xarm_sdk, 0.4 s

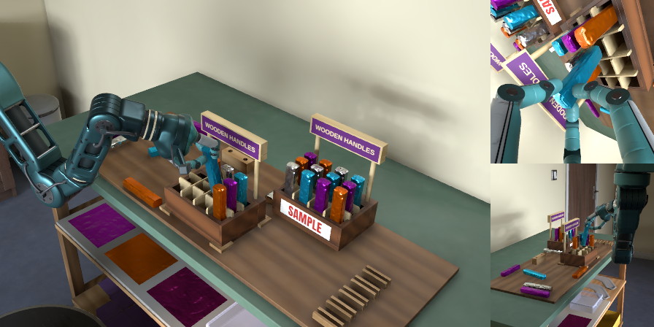R 382 -389 218, 70 -1 -72, -35 87 -35, 20, tips 0 -23 152, 8 4 150, -20 11 151. Base. Camera -261 -1127 834, 61 58 -55, 70 -71 2
arm.set_servo_cartesian([382.1, -388.9, 217.9, -154.1, 37.2, -142.0])
arm.set_gripper_position(115)
arm.move_thumb(0.0, -22.9, 151.5)
arm.move_index(7.8, 4.5, 149.9)
arm.move_middle(-19.9, 11.5, 151.5)
base.move(0.0, 0.0, 0.0)

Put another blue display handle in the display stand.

arm.set_servo_cartesian([380.1, -389.0, 211.6, -154.1, 37.7, -142.0])
arm.set_gripper_position(29)
arm.move_thumb(-1.0, -8.9, 145.2)
arm.move_index(7.7, 3.4, 149.8)
arm.move_middle(-6.8, -3.1, 142.9)
